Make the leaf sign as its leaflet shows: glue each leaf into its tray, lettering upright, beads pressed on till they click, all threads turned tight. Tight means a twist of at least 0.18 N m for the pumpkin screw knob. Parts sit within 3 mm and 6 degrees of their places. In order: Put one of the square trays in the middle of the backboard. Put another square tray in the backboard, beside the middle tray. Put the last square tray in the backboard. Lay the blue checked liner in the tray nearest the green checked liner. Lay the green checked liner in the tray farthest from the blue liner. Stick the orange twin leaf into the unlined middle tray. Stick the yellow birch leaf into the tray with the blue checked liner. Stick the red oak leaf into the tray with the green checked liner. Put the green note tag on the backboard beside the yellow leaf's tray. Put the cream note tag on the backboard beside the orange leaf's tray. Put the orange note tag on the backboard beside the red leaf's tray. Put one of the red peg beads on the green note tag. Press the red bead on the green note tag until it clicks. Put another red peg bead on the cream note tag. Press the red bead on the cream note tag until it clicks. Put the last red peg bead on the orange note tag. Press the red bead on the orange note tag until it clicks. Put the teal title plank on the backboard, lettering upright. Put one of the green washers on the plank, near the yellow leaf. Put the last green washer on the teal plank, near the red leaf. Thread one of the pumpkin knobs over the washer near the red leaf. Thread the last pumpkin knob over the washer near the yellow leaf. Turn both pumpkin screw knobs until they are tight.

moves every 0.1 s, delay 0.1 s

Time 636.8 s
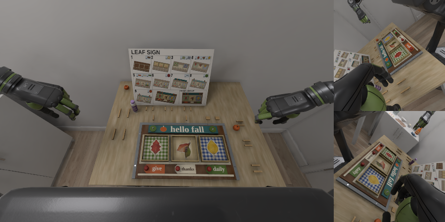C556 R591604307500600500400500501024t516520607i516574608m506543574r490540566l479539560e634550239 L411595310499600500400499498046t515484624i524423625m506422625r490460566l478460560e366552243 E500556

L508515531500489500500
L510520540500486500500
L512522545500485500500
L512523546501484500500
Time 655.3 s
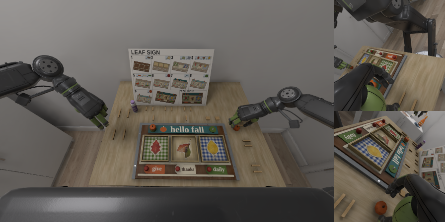C556 R591642325500600500400500501047t515516625i523578626m506578625r490540566l479539560e630566261 L429610311500600500412501548042t515481624i524425625m506425625r490460566l479461560e370550263 E500556

L476491494500482500500
L476491494499481500500
L476491495499481500500
L476492495500483500500
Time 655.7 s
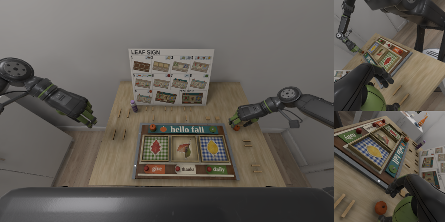C556 R591642325500600500400500501047t515516625i523578626m506578625r490540566l479539560e630566261 L418607309501600499402501521042t515481624i524425625m506425625r490460566l479461560e367551249 E500556

L479493495500485500500
L484494496500487500500
L491496498500493500500
L497498499500498500500
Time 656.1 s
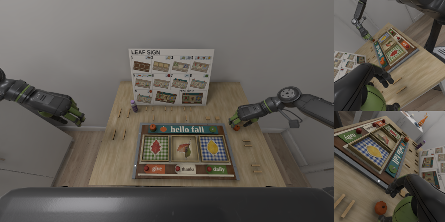C556 R591642325500600500400500501047t515516625i523578626m506578625r490540566l479539560e630566261 L410604308501600500400501500042t515481624i524425625m506425625r490460566l479461560e366553240 E500556

hold
L501499499
R500500499
R501508499
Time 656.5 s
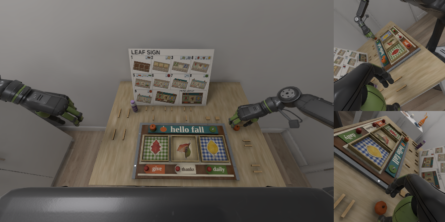C556 R591642325500600500400500501047t515516625i523578626m506578625r490540566l479539560e630566261 L410604308501600499400501499042t515481624i524425625m506425625r490460566l479461560e366553240 E500556

R502516499
R502517500
R501513500
R500506499
